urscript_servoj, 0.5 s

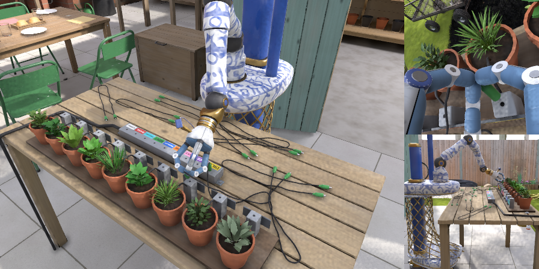R joints -21 45 8 108 24 -39 140, 669 251 143, 86 19 -47, -34 -47 -82, 1, tips 0 -4 135, 11 7 133, -6 5 134. Torso joints 560. Base. Camera 1142 674 736, -64 -50 -58, -60 80 -1
servoj([-0.3661, 0.7893, 0.1374, 1.8925, 0.4245, -0.6754, 2.4358])
rq_move(254)
set_thumb([0.000, -0.004, 0.135])
set_index([0.011, 0.007, 0.133])
set_middle([-0.006, 0.005, 0.134])
set_torso([0.560])
set_base([0.000, 0.000, 0.0000])

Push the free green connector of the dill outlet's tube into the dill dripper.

servoj([-0.3648, 0.8149, 0.1441, 1.8961, 0.4152, -0.7040, 2.4453])
rq_move(255)
set_thumb([0.000, 0.002, 0.130])
set_index([0.007, 0.004, 0.130])
set_middle([0.000, 0.000, 0.130])
set_base([0.000, 0.000, -0.0002])
